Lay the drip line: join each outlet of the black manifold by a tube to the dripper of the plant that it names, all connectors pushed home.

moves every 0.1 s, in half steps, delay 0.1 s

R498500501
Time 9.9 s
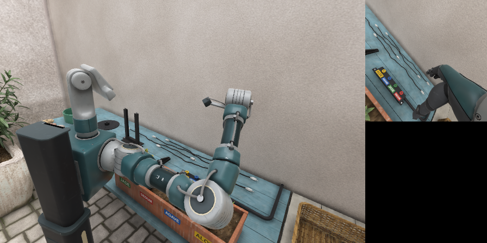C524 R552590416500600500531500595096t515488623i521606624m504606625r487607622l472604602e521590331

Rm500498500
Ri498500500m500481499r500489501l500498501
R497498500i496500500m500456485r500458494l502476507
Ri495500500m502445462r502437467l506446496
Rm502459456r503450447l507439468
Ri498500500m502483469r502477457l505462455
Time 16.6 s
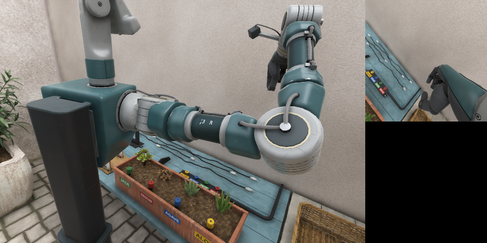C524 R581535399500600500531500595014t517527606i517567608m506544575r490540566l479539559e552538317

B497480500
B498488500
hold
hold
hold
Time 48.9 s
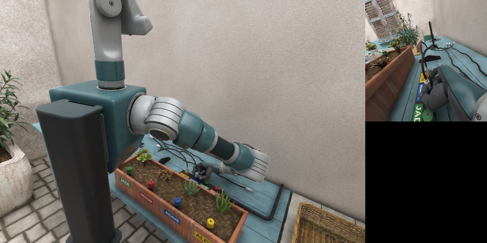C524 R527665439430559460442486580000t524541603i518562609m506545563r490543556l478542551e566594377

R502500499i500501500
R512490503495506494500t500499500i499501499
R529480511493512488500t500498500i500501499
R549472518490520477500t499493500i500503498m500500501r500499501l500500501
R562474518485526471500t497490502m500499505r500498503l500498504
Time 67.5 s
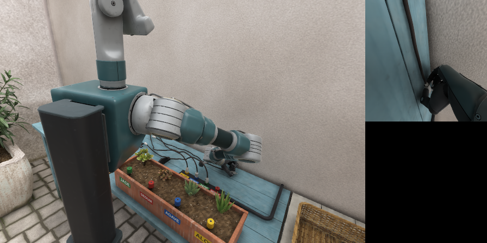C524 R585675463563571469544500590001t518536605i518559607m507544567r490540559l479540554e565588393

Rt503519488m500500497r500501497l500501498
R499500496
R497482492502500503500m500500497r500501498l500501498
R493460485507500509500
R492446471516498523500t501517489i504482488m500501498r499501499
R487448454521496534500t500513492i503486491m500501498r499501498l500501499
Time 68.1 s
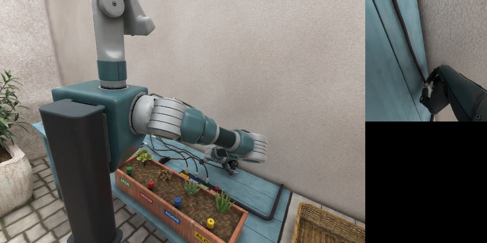C524 R584669460557577473544499590001t519536605i518558607m507544563r490541557l478541552e569583386

R483454445525496542500t500509495i502489494m500501498l500501498
R479462443525496546500t500511494i502488493r500501499l500501499
R478470446525494546500t501513493i503486492
R478474449525492546500t501516491i504484490m500500501r500501500
R478480452524492547500t501518490i504482489
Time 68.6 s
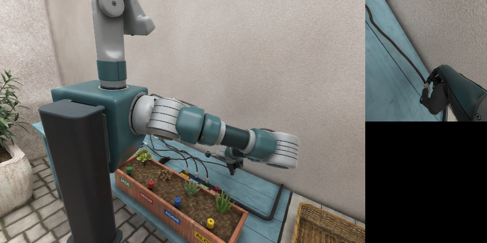C524 R578660446520598497540495592002t519535605i518558607m507545562r490543555l478542550e576568360

R476482453524492547500t501519488i504481487
R477484454524490547500
R476486456522490548500
R474488457522490548500
R471492459520488548500
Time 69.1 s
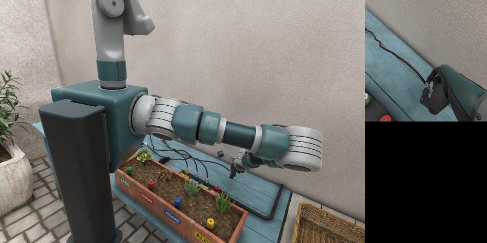C524 R571657437481597515536493593002t518535605i519558607m507545563r490543555l478542550e574557345

R468494459518486549500
R466494463517486548500
R462496464515486549500t501517490i503482488
R457498465512486549500t501513493i503486491m500500499
R453504468507488548500t500509496i501490495r500501499l500500499
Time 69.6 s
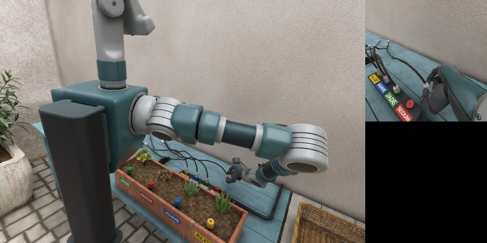C524 R561655427441577522528493596002t518535605i518558607m507545562r490543555l478542550e574556343

R450510475504488545500t500507496i502491495
R459516486501490537500l501500500
R471520492499492528500t500508496r500500501
R484514495499496516500
R493506498499498506500
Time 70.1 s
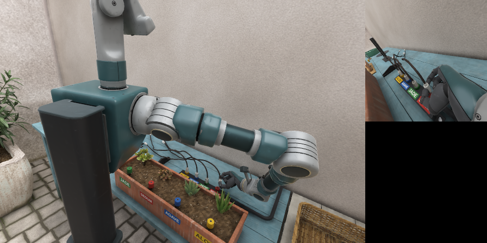C524 R551658423419556518522500598003t518534606i519558607m507545562r490543555l478542550e574564349

hold
hold
hold
hold
hold
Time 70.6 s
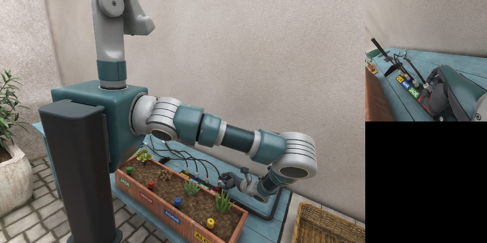C524 R552658423419556517521500598003t518534606i519558607m507545562r490543556l478542550e574564349

R493504498514500505500
R490508497522500508500t500508496i501492496m500500501l500500501
R490508497518500507500
Rt500507496i501493496
Rt500506497
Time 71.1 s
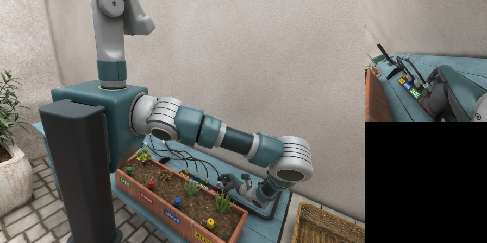C524 R550659423417551523522490597003t518534606i518558608m507545563r490544556l478542551e574568351

hold
hold
Ri501494497
R497502500
R496504501
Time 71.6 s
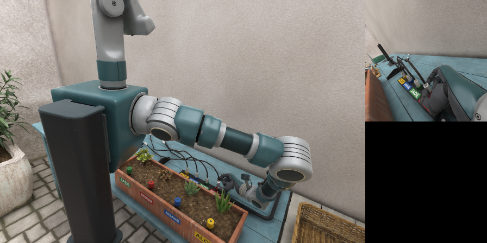C524 R550659423417551523522490597003t518534606i518558607m507545563r490544556l478542551e574568351

R494508502
R496508501
R497508500
Ri501493496
Rt500508496i502491495
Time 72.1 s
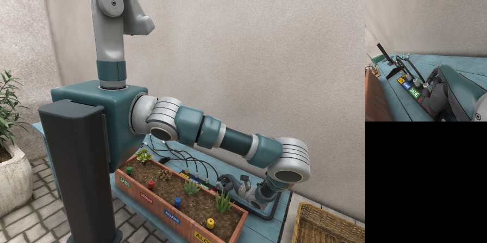C524 R550661424417551523522490597003t519534605i518558607m507545563r490544556l478542551e574570352

Rt500510495i502490495
Rt500512494i502489494
Rt501516491i503485491
R496506498t502523485i505478485
R498510497t502524485i505478484
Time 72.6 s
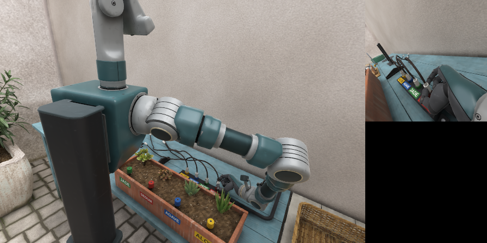C524 R550661424417551524522490597002t519535605i518558607m507545563r490544556l478542551e574570352

R498514494t502524484i506476483
R498518491500500500500t501524485
R499520488
R498524484
R498528481
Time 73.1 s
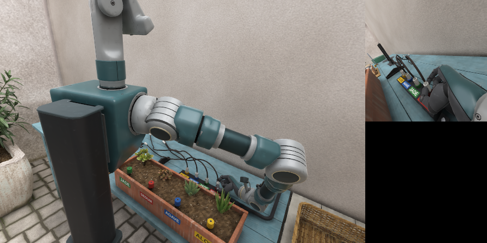C524 R550662424417550524522489597000t521538604i518559608m507545563r490544556l478542551e574572353

R498532481
R498534481
R500534480
Re499512511
Rt499519488i506473481
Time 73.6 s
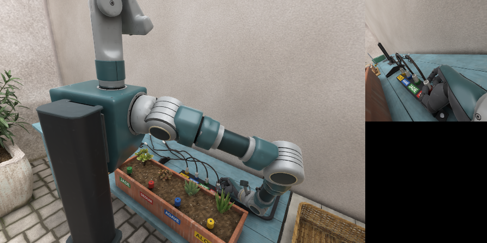C524 R550665422417550525521488597000t522541602i518562608m507545563r490544556l478542551e573574354

hold
hold
R499520486t500517489i506473482
R497510492t499509495i502485493
R498498497t499500500i500499500
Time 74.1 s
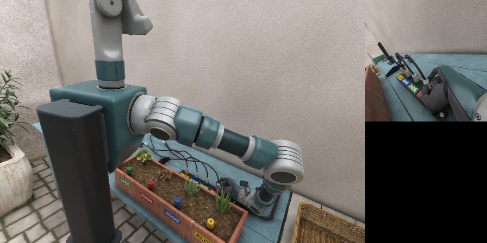C524 R550665422417551524521489597000t523540602i518562608m507545563r490544556l478542551e574573354

R496498498t500499500i501501500
R498498497t500499500
R508490494501500502500t500498500i500501499
R518476491504500502500t500497500i499502499
R523456490t498492502i499504499m500499505r500500503l500500502
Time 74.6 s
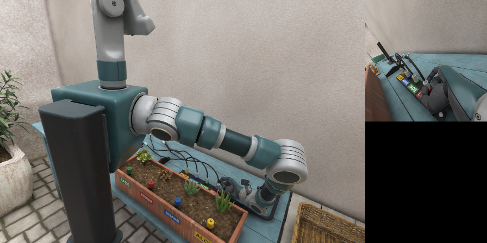C524 R553662421417550524521489597004t523537603i518566608m507545563r490544556l478542551e574571352

R518440491502500499500t496491503i499503499m500499506r500498506l501498505
R514432495502500499500t496492503i500501500m500500506r500496505l501497506
R512432496t497496502m500500506r500498505l500499503
R512434496t498498501m500499505r500500502l500500502
R511432494m500499504r500500502l500500502
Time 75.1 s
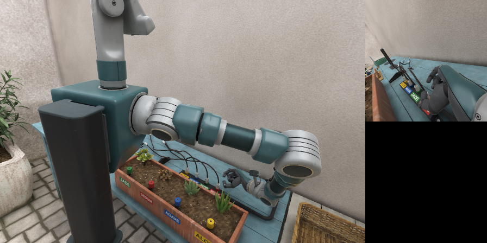C524 R557646420417550524521488597013t518528606i518568608m507544572r490541563l478540557e574559345

R506424495t499499500r500500502
R500416497r500500502
R496412498r500500502l501500501
R496410498
R497410500l500499501
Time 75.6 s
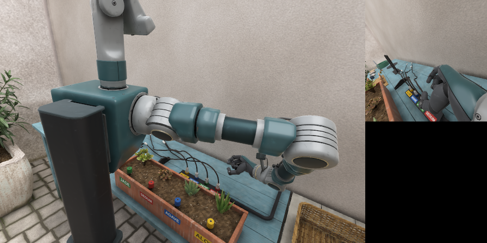C524 R558623420417550524521488597014t517527606i518568608m507543574r490540566l479540559e571545335

R497410500l500499501e479462463
R497412500
R497418500
R496446498
hold
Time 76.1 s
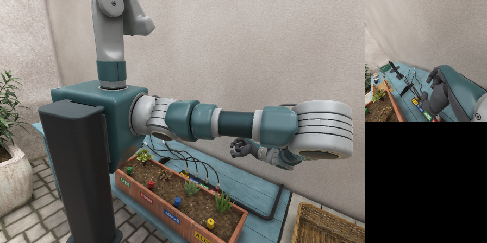C524 R557605420417550524521488597014t517527606i518568608m507543574r490540566l479539560e565535327

hold
hold
hold
hold
R498500501
hold
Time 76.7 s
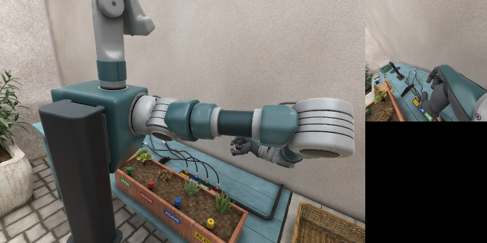C524 R558605420417550524521488597014t517527606i518568608m507543574r490540566l479539560e566535327

hold
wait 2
B501504499
B503512498
B505521496
B506529494
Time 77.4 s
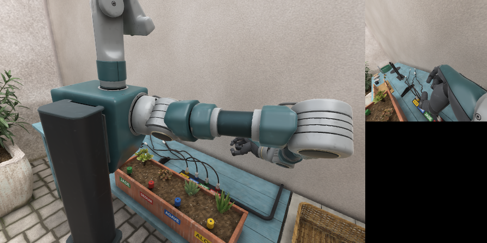C524 R555605421417550525522488597014t517527606i518568608m507543574r490540566l479539560e562535329

B508537493
R496498501500502500500 B510544491
B512551490
R498500501 B513556489
B514561488
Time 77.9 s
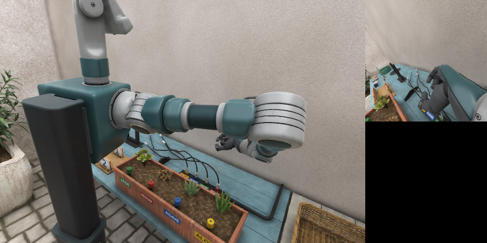C524 R538605429418550528525488596014t517527606i518568608m507543574r490540566l479539560e540535337

B515565487
B516568486
B517570486
B517572486
B517572486
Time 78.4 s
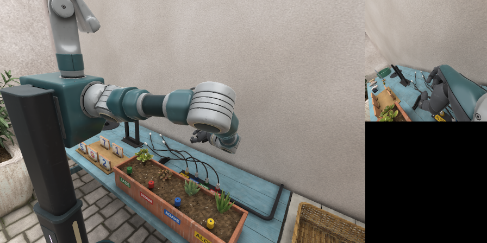C524 R508605446419550532530488595014t517527606i518568608m507543574r490540566l479539560e508535353

B517571486
B516569486
B515566487
B514563488
B514558488
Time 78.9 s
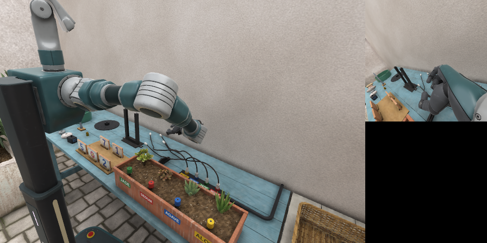C524 R481605462421550536535488593014t517527606i518568608m507543574r490540566l479539560e476535369

B512552489
B511545491
B509539493
B507532494
B505523495
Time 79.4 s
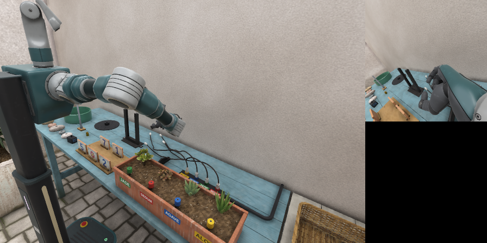C524 R464605474422550538538488592014t517527606i518568608m507543574r490540566l479539560e456535381

B503515497
hold
hold
R497498500
hold
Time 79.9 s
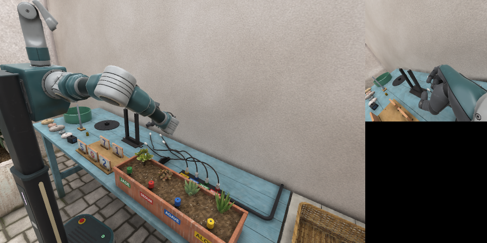C524 R462605475422550539538488592014t517527606i518568608m507543574r490540566l479539560e453535383

hold
hold
hold
hold
hold
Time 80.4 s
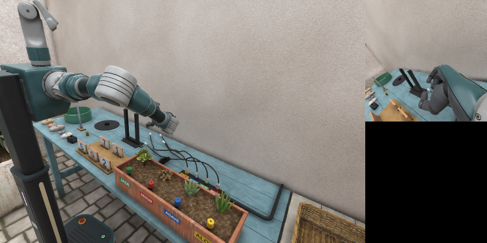C524 R461605475422550539538488592014t517527606i518568608m507543574r490540566l479539560e453535382

R497502500
R496516501e501518502
R497532500e501536502
R497544500e501548502
R498542501e500548500
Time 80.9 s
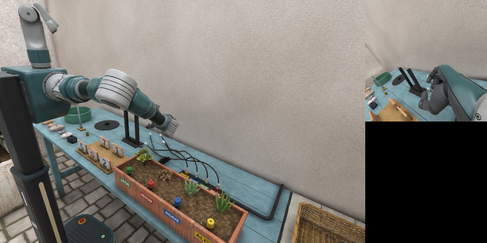C524 R461609475422550539538488592014t517527606i518568608m507543574r490540566l479539560e453541383

R497536500e500540500
R497518500e501522502
Re502506503
hold
hold
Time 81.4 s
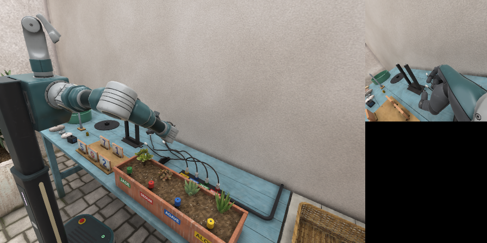C524 R461615475422550539538488592014t517527606i518568608m507543574r490540566l479539560e453545383

R492506516511496489500
R487512533521490478500
R482520552526486472500
R482526565528486468500
R478530576530486467500
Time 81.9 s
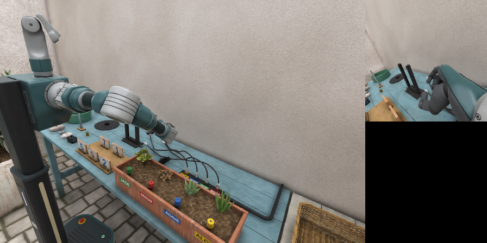C524 R459620485429556542526466590014t517527606i518568608m507543574r490540566l479539560e457553386

R476532580529488465500
R474532581529486465500
R475532582527486464500
R477532581526486462500
R476534577528486461500
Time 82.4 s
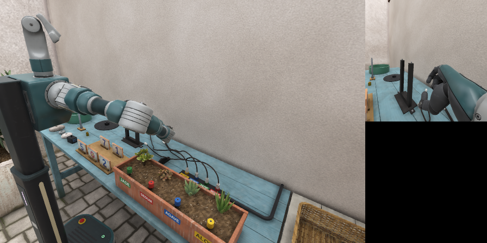C524 R454628504440564548503442581014t517527606i518568608m507543574r490540566l479539560e465568400

R478532576528486461500
R478532573525486460500
R479532572524484459500
R480532569523484457500e510538565
R480532569521484458500
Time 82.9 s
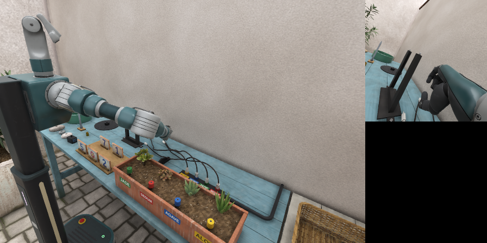C524 R449638526459570558466429562014t517527606i518568608m507543574r490540566l479539560e469580416

R481532567521484458500
R483534566520482457500
R483532566518482458500
R482532565517480457500
R483534563515480458500
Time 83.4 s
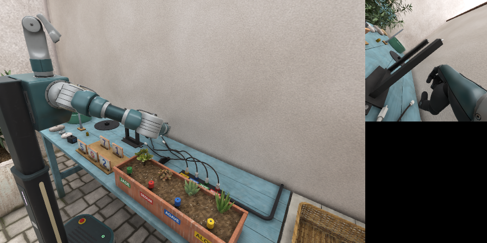C524 R446646542474572564435437544014t517527606i518568608m507543574r490540566l479539560e469588433

R487534561515478458500
R488536560513476457500
R488536560513474457500
R490538559511474459500
R492540555508472461500
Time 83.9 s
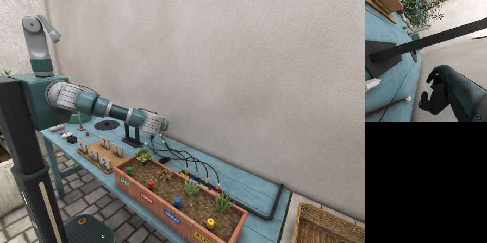C524 R443657560487570570408466517014t517527606i518568608m507543574r490540566l479539560e465593453

R495538549506470462500
R497538542505468464500
R500538536504468466500
R500536523502470473500
R500528513501474479500
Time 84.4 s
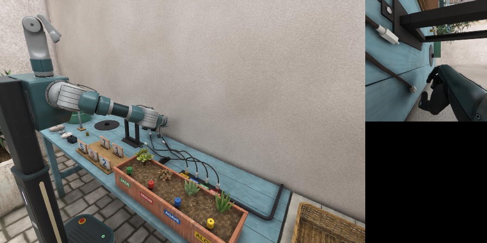C524 R443668570488570570401495488014t517527606i518568608m507543574r490540566l479539560e457595472

R501516504500484487500
hold
hold
hold
hold
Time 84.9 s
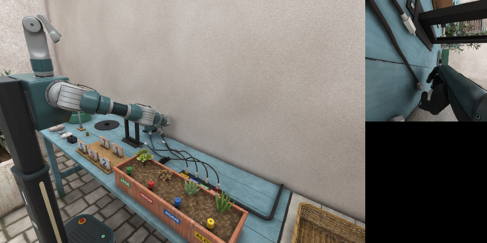C524 R444670571487571569402500481014t517527606i518568608m507543574r490540566l479539560e455595476

hold
R496498498
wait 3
R501508492
R503516488
R501520489
R499516496
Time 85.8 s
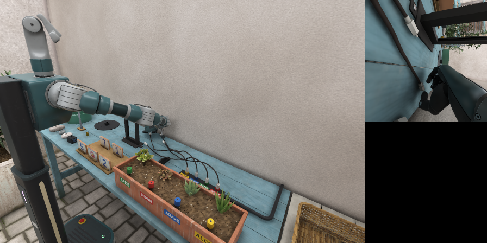C524 R444672569487571569402500481014t517527606i518568608m507543574r490540566l479539560e454596475

R497514500
R497510500
R496504498
Ri500499500
hold
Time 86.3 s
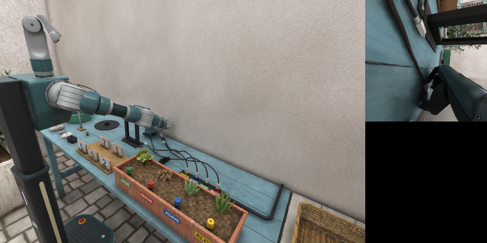C524 R444675569487571569402500481014t517527606i518567608m507543574r490540566l479539560e453598476

hold
R499502498t500505500i500495500
R499504498
Ri501495500
R499502498i501495500
Ri500495500
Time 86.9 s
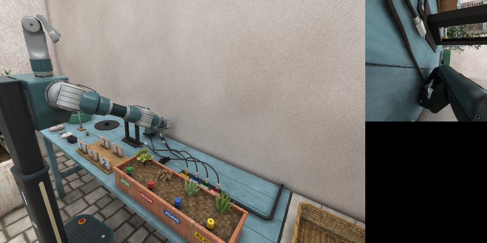C524 R444675569486571569402499481006t517532606i518562608m507543574r490540566l479539560e453598477

R500504497t500501500i500495500
Rt500502500i500495500
Rt500503500i500495500
Rt500499500i500499500
Rt501507496i501492496m500500499r500500499l500500499
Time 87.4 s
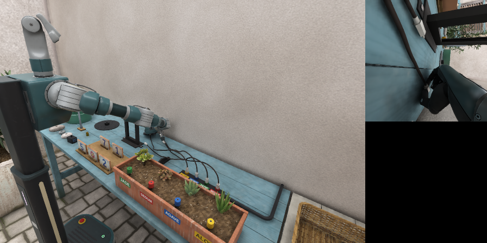C524 R444675569486571569402499481004t517533607i518560608m507543574r490540566l479539560e453598477

Rt502516491i503485490m500500497r500500497l501500497
R499506498t503521487i505480486
Rm500500497r500500497l501501497
Rt502521487i503479486m500500497r500500497l501500497
Rt503521487m500500497r500500497l501500498
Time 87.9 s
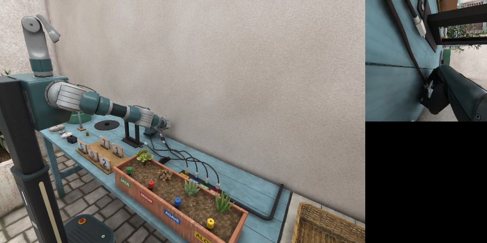C524 R444675570486571569402499481002t517535606i518559608m507544570r490540562l479539556e452598477

Ri505479486m500500497r500500497l500500498
Rm500500497r500500497l500500498
R500500497
R499468496m500500497r500501498l500501498
R499426493500502503500
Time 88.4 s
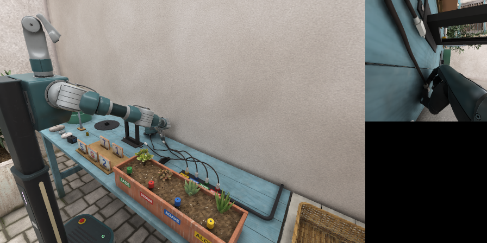C524 R445671569487571569402500482002t518535607i518559608m507544565r491541558l479540552e454597476

R505376484499506511500
R511350466495510519500t501517489i504482489m500501498r499501498l500501499e558422438
R522338447491514525500t500513492i503486492e556418422
R531342433491516527500t500515491i503485491l500501499e547428410
R540352418490518530500t501517489i504483489m500501500r500502499l500501499e538440402
